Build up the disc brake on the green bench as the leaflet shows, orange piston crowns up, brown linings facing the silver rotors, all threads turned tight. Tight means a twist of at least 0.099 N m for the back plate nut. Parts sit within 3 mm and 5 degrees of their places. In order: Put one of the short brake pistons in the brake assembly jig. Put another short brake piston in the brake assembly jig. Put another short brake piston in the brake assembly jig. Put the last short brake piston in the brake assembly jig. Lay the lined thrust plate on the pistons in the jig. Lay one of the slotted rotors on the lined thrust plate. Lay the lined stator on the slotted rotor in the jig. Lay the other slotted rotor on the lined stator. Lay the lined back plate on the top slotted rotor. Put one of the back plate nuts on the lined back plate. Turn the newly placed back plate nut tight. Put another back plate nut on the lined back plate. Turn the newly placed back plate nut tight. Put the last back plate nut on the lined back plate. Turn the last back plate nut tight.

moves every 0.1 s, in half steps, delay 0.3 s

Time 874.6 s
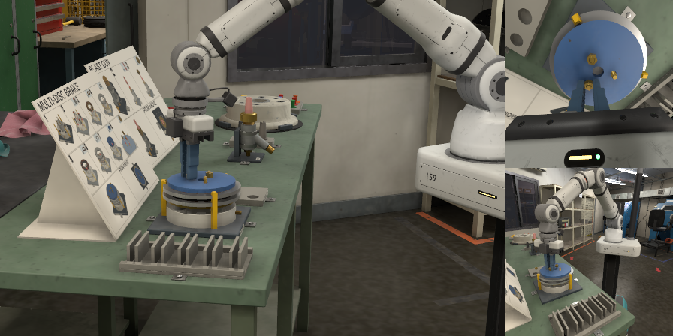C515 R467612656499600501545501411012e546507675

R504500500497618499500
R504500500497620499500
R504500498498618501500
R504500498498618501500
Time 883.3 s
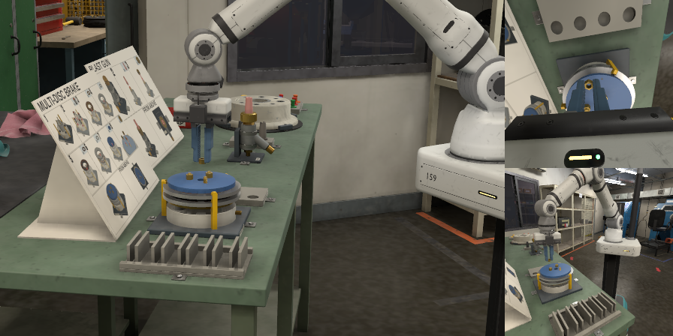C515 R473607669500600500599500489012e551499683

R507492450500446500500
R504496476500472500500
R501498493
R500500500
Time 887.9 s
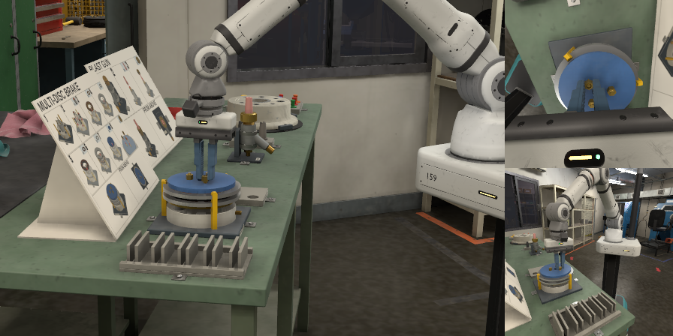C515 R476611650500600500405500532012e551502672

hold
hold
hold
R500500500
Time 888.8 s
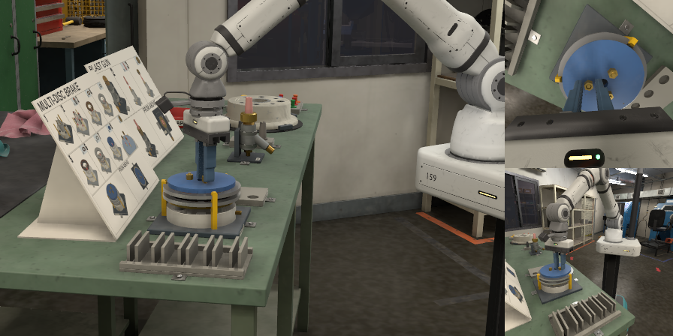C515 R476612650500600500450500587020e551502672

R500500500500452500500
R500500500500404500500
R500500500502378499500
R501500502502376499500
R500498500502374499500
R500498500500374500500
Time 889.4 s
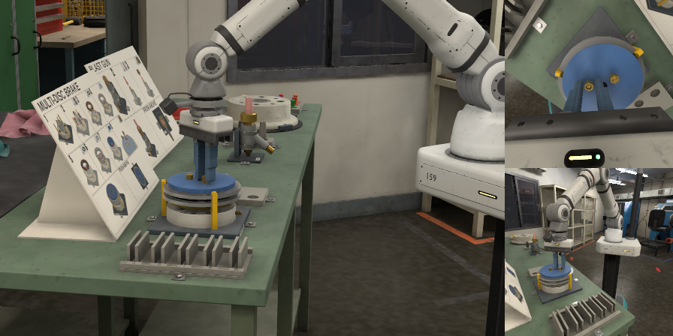C515 R476612650500600500426500567020e551502672

R500498500500374500500
R500500500502374499500
R500500500502376499500
R500500500502376499500
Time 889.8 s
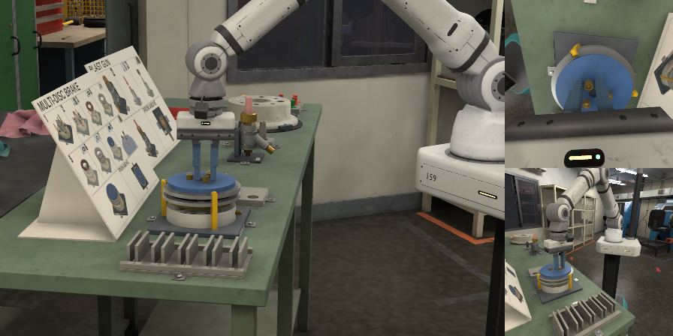C515 R476611650500600500401500485020e551502672

R500500500500376500500
R500500500500374500500
R500500500502374499500
R500500500502374499500
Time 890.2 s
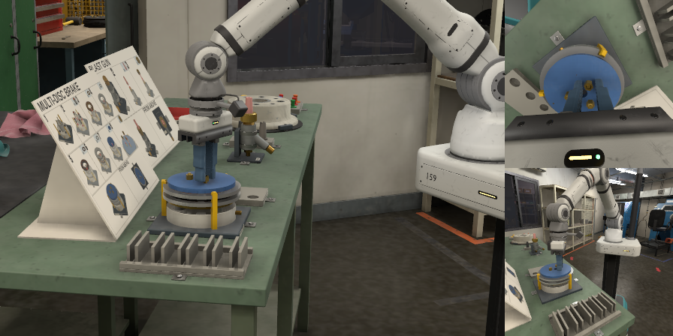C515 R476611650500600500448500414020e551502672

R502500499502376499500
R500498500500376500500
R500498500501374502500
R500498500503374501500
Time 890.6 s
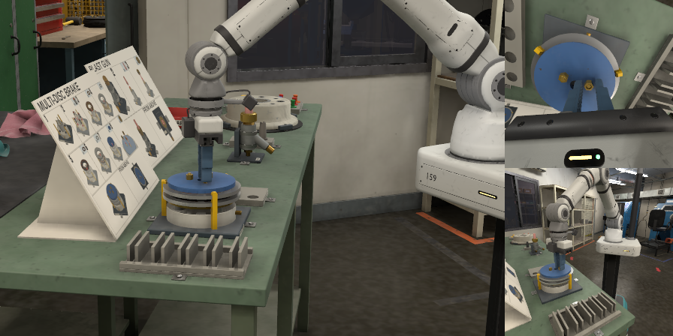C515 R476612650500600500534500406020e551502672

R502500499502374499500
R502500499502376499500
R501500502502376499500
R501500502502376499500
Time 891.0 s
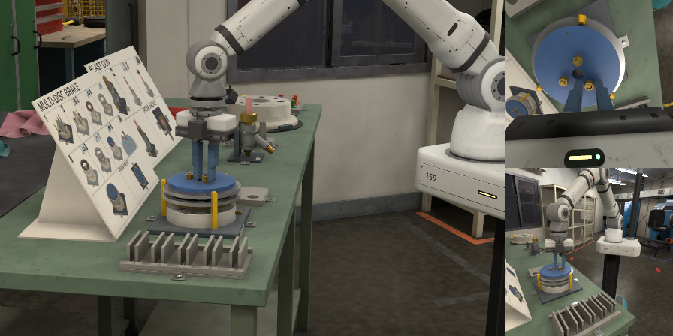C515 R476611650499600500594501466020e551502672

R500500500500380500500
R500500500500394500480
R501498502500432500500
hold
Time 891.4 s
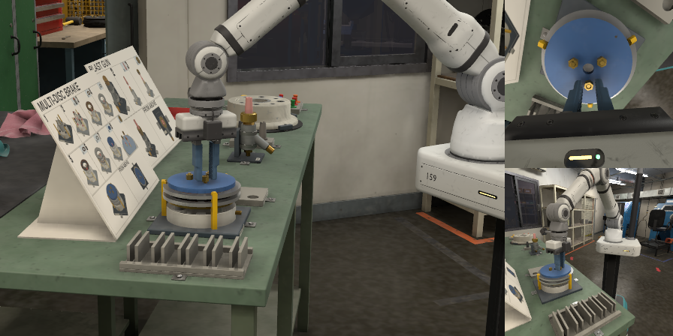C515 R476611650500600501586500550020e551502672

hold
hold
hold
R500500500500548500500
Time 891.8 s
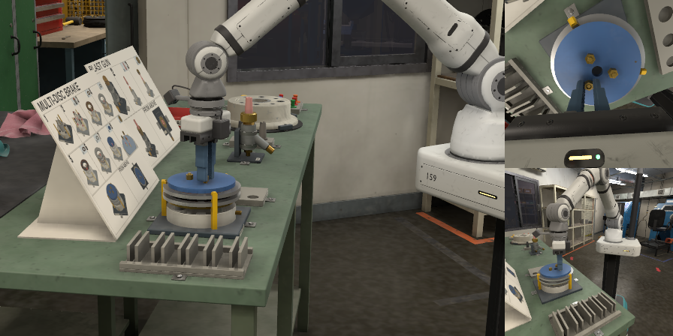C515 R476611650500600500551500586012e551502672

R500500500500598500500
R500500500498624501500
R500500500498624501500
R500500500498624501500
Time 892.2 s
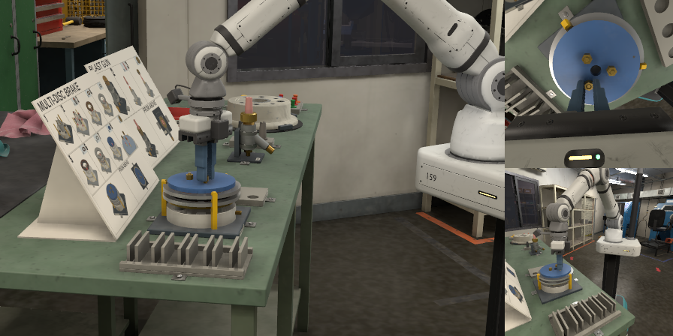C515 R476611650500600500568500573012e551502672

R500500500500626500500
R500500500498626501500
R500500500498626501500
R500500500498626501500
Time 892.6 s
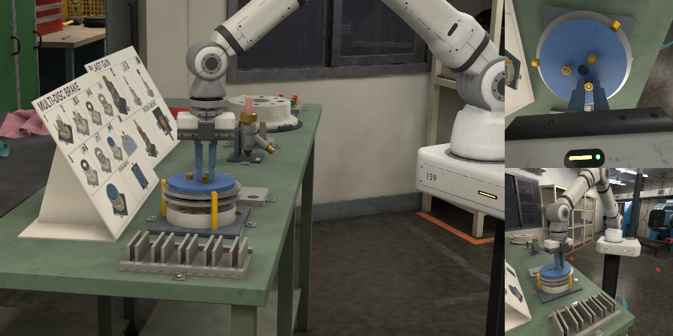C515 R476612650500600500600500495012e551502672

R500500500498626501500
R500500500498624501500
R500500500498624501500
R500500500498626501500
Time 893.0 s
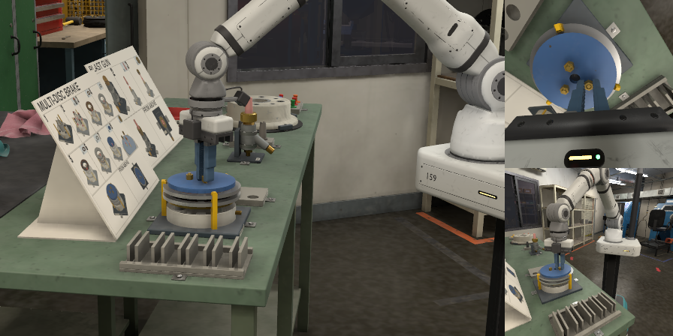C515 R476612650500600501559501419012e551502672

R500500500498626501500
R500500500496626502500
R500500500496624502500
R500500500498624501500
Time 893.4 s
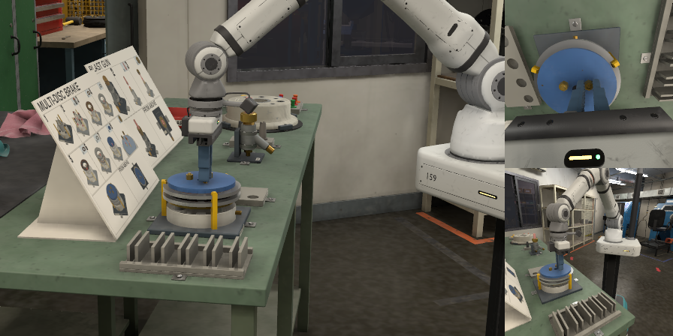C515 R476612650500600501475501403012e551502672

R500500500498626501500
R500500500498626501500
R500500500498626501500
R500500500499626503500
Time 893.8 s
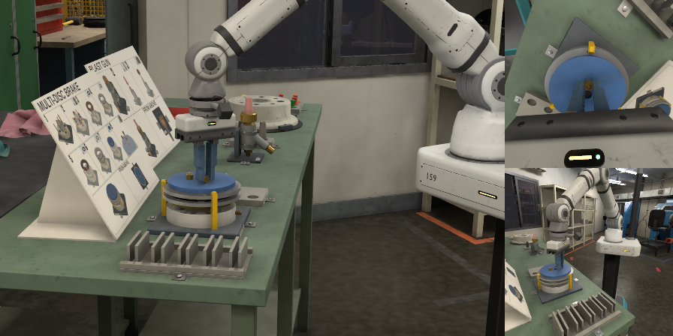C515 R476612650500600501410501457012e551502672

R500500500499624503500
R500500500499618503500
R500500500498606501510
R500500500498568501508
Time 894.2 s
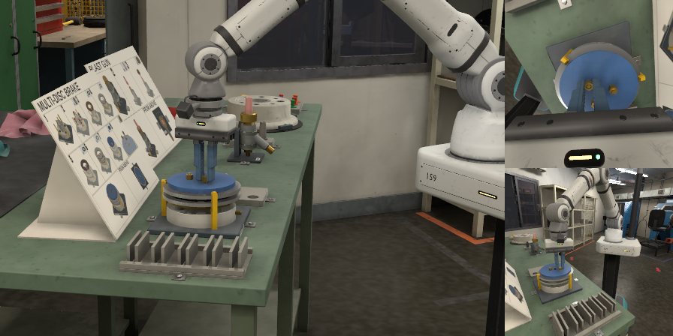C515 R476612650500600501410500543012e550502672

R500500500499528503500
hold
R500500500500500500500
R501500502
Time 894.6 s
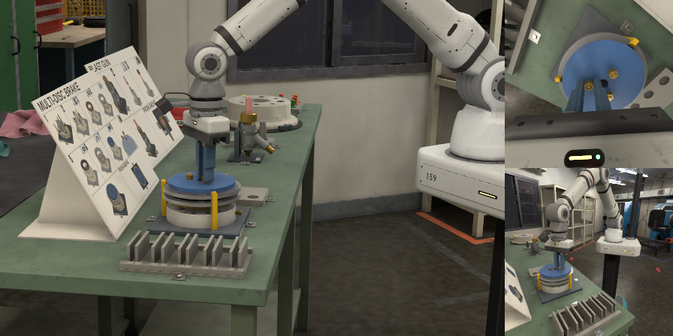C515 R476612650500600500451500587020e550502672

hold
hold
hold
R500500500500452500500
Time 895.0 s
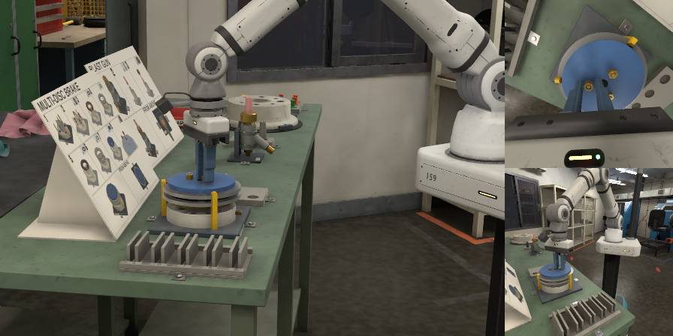C515 R476612650500600500451500587020e551502672

R500500500502402499500
R500500500502376499500
R500500500502374499500
R500498500500374500500
R500498500500376500500
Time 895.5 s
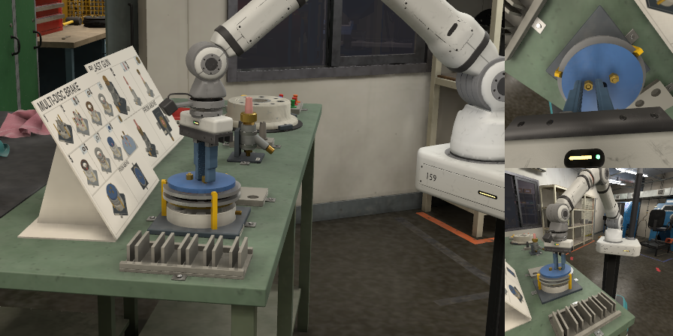C515 R476612650500600500426500568020e551502672

R500498500500376500500
R500500500502376499500
R500500500502374499500
R500500500502374499500
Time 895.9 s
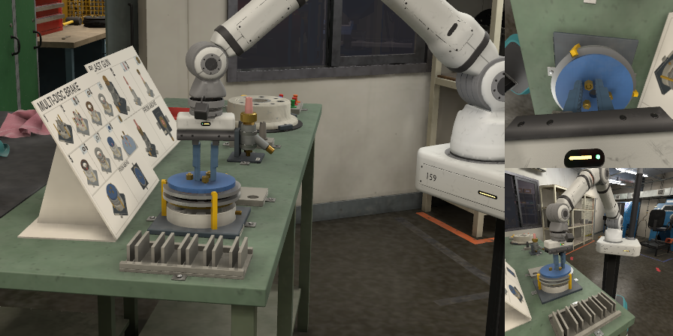C515 R476612650500600500401500486020e551502672

R500500500500374500500
R500500500500376500500
R500500500503376501500
R500498500503374501500
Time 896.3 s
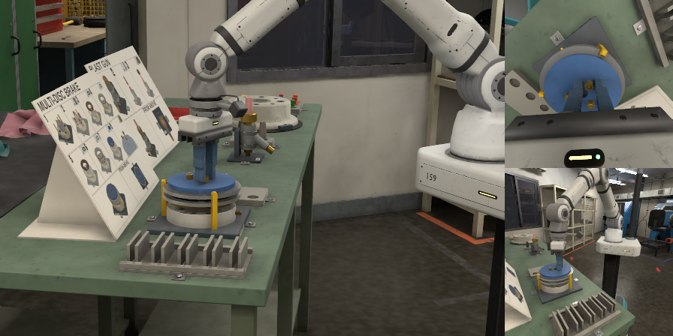C515 R476612650500600500448500415020e551502672

R502498499502374499500
R500500500502376499500
R500500500502376499500
R500500500502374499500
